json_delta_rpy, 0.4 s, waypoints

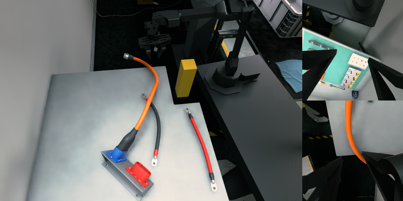R 434 -594 119, 2 4 -100, 100 4 2, 41. L 301 471 300, 0 1 -100, -3 100 1, 66. Camera 651 110 835, -16 -53 -84, -97 25 2

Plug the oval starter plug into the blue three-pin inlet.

{"right": {"position": {"x": -1.0, "y": 25.8, "z": -97.4}, "rotation": {"roll": 9.7, "pitch": 0.1, "yaw": -1.2}}, "left": {"position": {"x": -0.1, "y": 0.1, "z": 0.0}, "rotation": {"roll": 0.0, "pitch": -0.1, "yaw": 0.0}}}
